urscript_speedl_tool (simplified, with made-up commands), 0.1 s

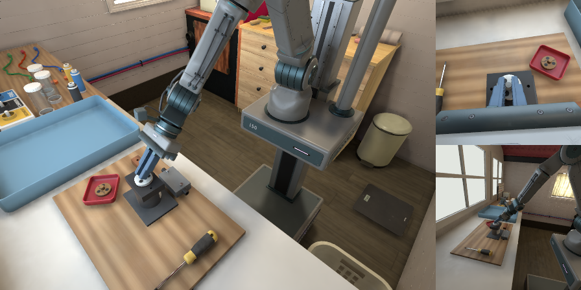R -198 481 424, -51 72 -48, -68 1 74, 11. Camera 616, 0 67 74, 100 0 0

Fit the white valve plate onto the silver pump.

speedl(in_tool([-0.023, -0.005, 0.021, 0.00, 0.00, 0.00]), a=5)
rq_move(235)
